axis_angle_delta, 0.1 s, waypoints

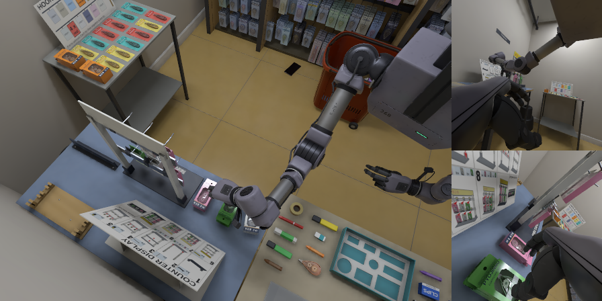R 608 -309 102, -16 -5 -99, 25 -97 1, 65, tips 15 6 125, 24 87 126, 5 87 125, -11 40 66, -27 38 60. L 80 38 53, -16 -87 -47, -76 41 -50, 63, tips 15 -8 124, 24 -86 126, 5 -86 125, -11 -40 66, -27 -38 59. Base. Camera 836 -78 1072, -35 -33 -88, -69 73 -1

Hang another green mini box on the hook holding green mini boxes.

right position: 0.2 2.5 -1.3; rotation: -0.14 0.93 0.33 7.9; gripper: 6.6; thumb: 0.0 0.1 0.0; index: 0.0 0.0 0.0; middle: 0.0 -0.1 0.0; ring: 0.0 0.0 0.0; little: 0.0 0.0 -0.1
left position: 0.0 0.0 0.0; rotation: 0.54 0.73 0.42 0.6; gripper: 6.3; thumb: 0.0 0.0 0.0; index: 0.0 0.0 0.0; middle: 0.0 -0.1 0.0; ring: 0.0 0.0 0.0; little: 0.0 0.0 0.0
base: 0.0 -0.1 0.0
